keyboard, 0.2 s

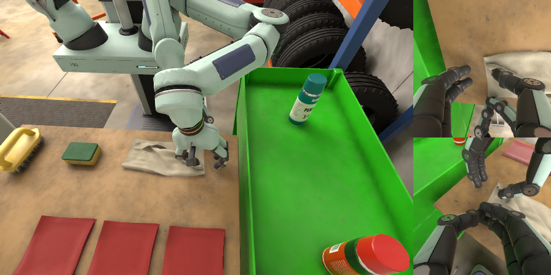R -29 517 384, 33 71 -63, -89 0 -47, 0, tips 0 -4 173, 15 4 177, -15 3 175. L -13 517 303, 16 99 7, -99 15 4, 44, tips 0 34 176, 15 -33 178, -15 -33 178. Camera 1345, -2 80 60, 100 2 0

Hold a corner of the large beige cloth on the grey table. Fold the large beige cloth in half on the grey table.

L> a1 r1 s10 z2 thumb 0 0 1
